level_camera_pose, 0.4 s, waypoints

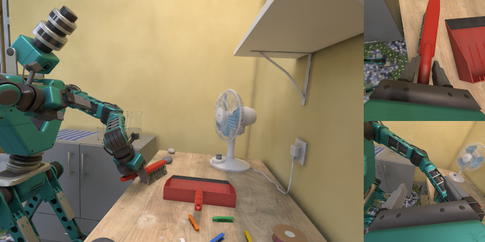R -335 77 636, 27 27 93, 90 -41 -14, 94. L -142 327 738, 26 81 53, 90 0 -44, 42. Camera 371, 1 14 99, 100 -6 0
R416519409527527593590459486094 L464582435526581553590500456042

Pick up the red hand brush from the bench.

L464582434526581553590500456000
